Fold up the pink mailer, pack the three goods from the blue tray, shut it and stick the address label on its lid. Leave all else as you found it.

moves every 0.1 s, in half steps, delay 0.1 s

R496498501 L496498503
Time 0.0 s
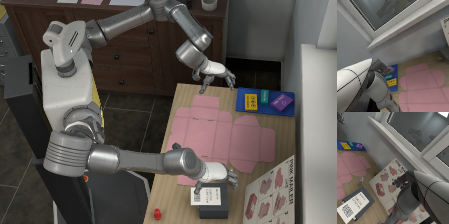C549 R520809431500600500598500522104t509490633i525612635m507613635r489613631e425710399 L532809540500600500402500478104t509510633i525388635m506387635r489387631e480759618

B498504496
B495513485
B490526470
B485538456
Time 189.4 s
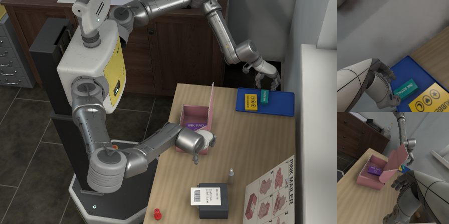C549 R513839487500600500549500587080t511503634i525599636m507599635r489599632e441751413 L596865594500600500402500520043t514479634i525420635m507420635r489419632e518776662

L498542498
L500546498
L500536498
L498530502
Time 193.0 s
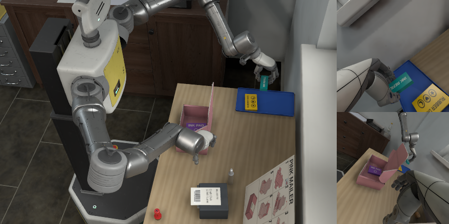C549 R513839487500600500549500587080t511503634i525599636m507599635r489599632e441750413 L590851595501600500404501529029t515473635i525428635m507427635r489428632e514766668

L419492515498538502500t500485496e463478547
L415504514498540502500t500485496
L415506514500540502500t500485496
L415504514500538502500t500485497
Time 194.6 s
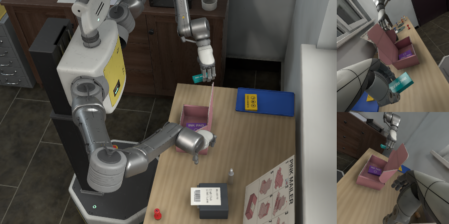C549 R512839487500600500549500587080t511503634i525599636m507599635r489599632e441751413 L519851602501600500482501598029t515473634i525428635m507427635r489428632e488748691

L454502420500530502500t499485496
L477502401500520502500t499485496
L491500391500514502500t499485496
L495500391500512500500t499485497
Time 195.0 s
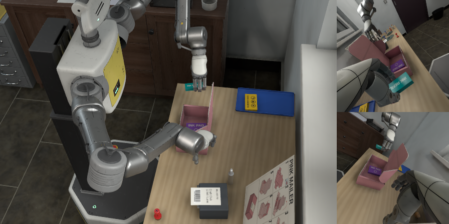C549 R513839487500600500549500587080t511503634i525599636m507599635r489599632e442751413 L514852583500600501499499600029t515473634i525428635m507427635r489428632e502752680

L498498392498512500500t499485497i500508498
L498498392498510498500t499485497
L498500392498510498500t499485496
L498504394498512498500t499485496i499508498
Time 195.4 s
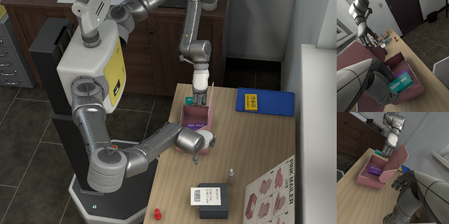C549 R513839487500600500549500587080t511503634i525599636m507599635r489599632e441751413 L513852561500600501507499600029t515473635i525428635m507428635r489428632e517758662

L499516406498510500500t499485496
L499540427498508500500t499485496
L499558455t499485496e524564450
L500566482t499485496e513568475
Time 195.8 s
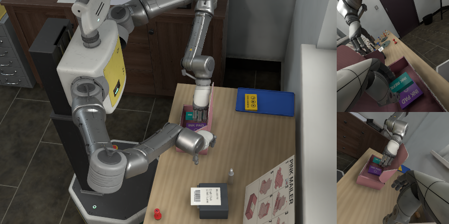C549 R513839486500600500549500587080t511503634i525599636m507599635r489599632e441751413 L513859545499600500513500599029t515473634i525428635m507428635r489428632e525766646

L500562500t499485497e505562493
L499552504500500498500t499485497e502558500
L499542504t499485497e500546500
L498532502t499485496e500532498
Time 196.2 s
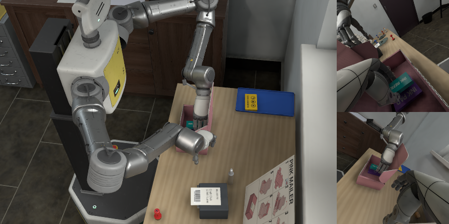C549 R513839487500600500549500587080t511503634i525599636m507599635r489599632e441751413 L513871544500600501513499599029t515473635i525428635m507428635r489428632e526777645

L498520500t499485496
Lt499485496
L498502502t499485496
Lt499485496
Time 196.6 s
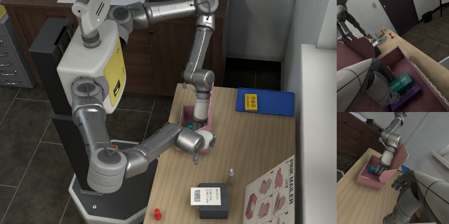C549 R513839487500600500549500587080t511503634i525599636m507599635r489599632e441751413 L513873544500600500513500599029t515473634i525428635m507428635r489428632e525780645

Lt498485497
Lt499492498i500504499m500502499r500501500
Lt500500501i500501500m500501500r500501500
Lt500501500i500499500m500499500r500499500
hold
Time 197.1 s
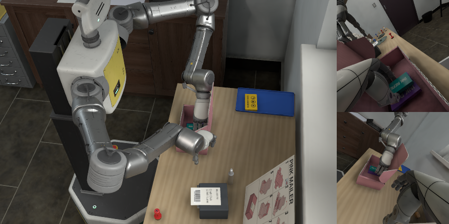C549 R513839487500600500549500587080t511503634i525599636m507599635r489599632e441751413 L513873544500600500513500599032t514475635i525427636m507427635r489428632e525780645

Lt500500499i500498500m500498500r500498500
Lm500498500r500498500
Lt499504500i500495500m500495500r500495500
Lt499505500i500494500m500494500r500493500
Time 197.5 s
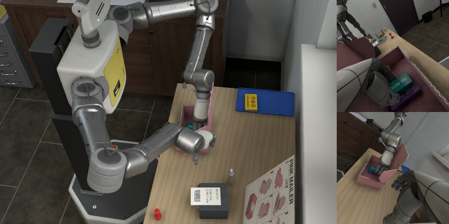C549 R513839487500600500549500587080t511503634i525599636m507599635r489599632e441751413 L513873544500600500513500599035t514476634i525425636m507424635r489425632e525780645

Lt499504500
Lt500501500
hold
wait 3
L498460502t500502500i500497500m500497500r500497500
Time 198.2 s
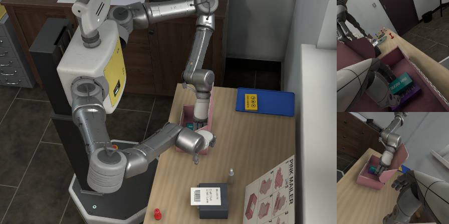C549 R513839487500600500549500587080t511503634i525599636m507599635r489599632e441751413 L513873544500600500513500599043t514479634i525420636m507419635r489419632e525780645

L499424504t499506500i500494500m500494500r500494500
L499406516500498500500t499509500i500491500m500491500r500491500
L497414535500496500500t498510500i500490500m500490500r500490500
L498438568500492500500t499509500i500491500m500491500r500491499
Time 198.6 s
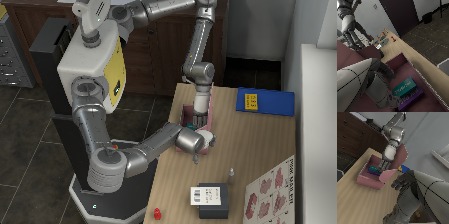C549 R513839486500600500549500587080t511503634i525599636m507599635r489599632e441751413 L513859546500600500512500599058t513486634i525412636m507412635r489412632e523764650

L498464595500490500500
L499486611500488502500r500497500
L499494613500488502500
L500500615500488500500
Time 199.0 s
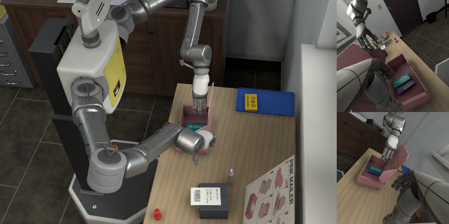C549 R513839487500600500549500587080t511503634i525599636m507599635r489599632e441751413 L513852565500600499505501600072t511493634i525405636m507405635r488404631e512758670

L497500613502488500500
L497500613502486502500e425460569
L503498610502484502500e425454559
L521498600502478500500
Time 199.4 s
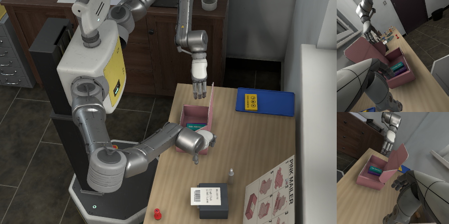C549 R513839487500600500549500587080t511503634i525599636m507599635r489599632e441751413 L513852589500600499495501600072t511493634i525405636m507405635r488404632e495751686

L542498583502470500500
L564500550502464502500
L578500520502462502500
L584500501502462500500
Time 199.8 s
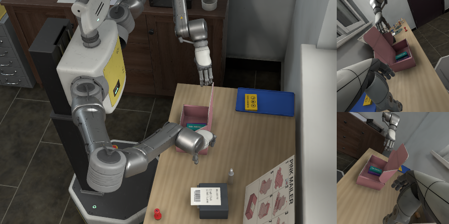C549 R512839487500600500549500587080t511503634i525599636m507599635r489599632e441751413 L523851603500600500473500596072t511493634i525405636m507405635r488404632e488751692

L585498494500460498500
L584498490500460498500
L582498491500460498500
L579498487500460498500
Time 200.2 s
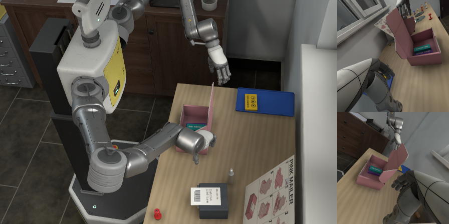C549 R513839487500600500549500587080t511503634i525599636m507599635r489599632e441751413 L541851602499600500448500585072t511493634i525405636m507405635r488404632e493758690

L574498482500460498500
L567498478500460498500e542528467
L562498473502460498500
L555496468502460498500
